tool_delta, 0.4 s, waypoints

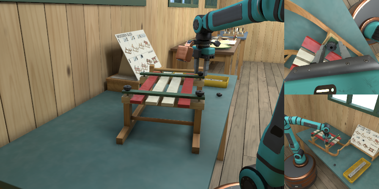R 283 286 1157, 0 100 0, 60 0 -80, 44. Camera 482, 0 33 95, 100 0 0

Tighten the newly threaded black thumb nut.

R500500500501500500460
